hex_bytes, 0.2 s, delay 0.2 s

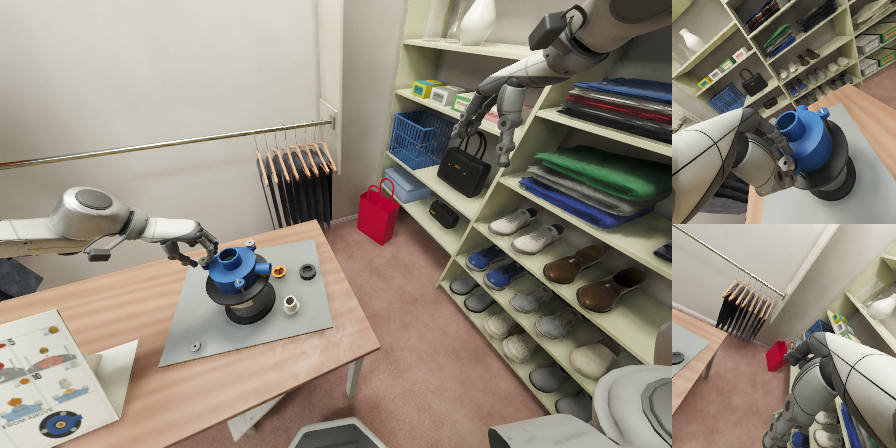R 261 171 400, 0 100 0, -13 0 99, 104, tips 9 -10 133, 25 112 135, 7 113 135, -11 113 131. L -352 466 366, 8 100 1, -87 8 -49, 22, tips 15 -32 134, 25 -69 135, 7 -71 135, -11 -44 71. Base. Camera 699, 0 68 73, 100 0 0

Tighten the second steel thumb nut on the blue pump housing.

8008008008008008000008008008008008008008008008008008008007F280B807801808D48FFE82A69E7727E78AF7CC7F38AD7B58008007D8800800800
